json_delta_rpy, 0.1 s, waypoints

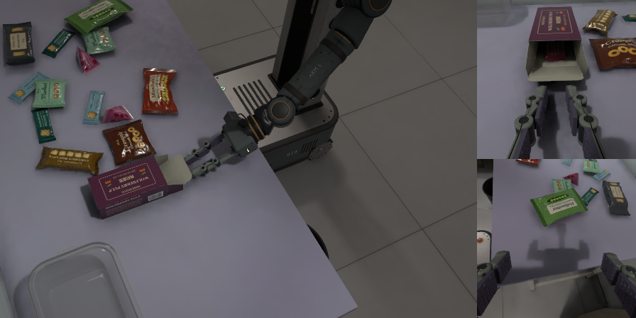R 497 -312 159, 27 74 -61, 96 -24 13, 106. L 545 461 22, 91 -2 -42, -2 -100 0, 24. Camera 853 1053 1049, -33 -46 -83, -88 45 10

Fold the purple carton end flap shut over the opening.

{"right": {"position": {"x": 0.9, "y": -0.2, "z": -0.5}}, "left": {"position": {"x": 16.3, "y": 0.6, "z": 4.6}, "rotation": {"roll": 0.2, "pitch": -0.2, "yaw": 0.0}}}
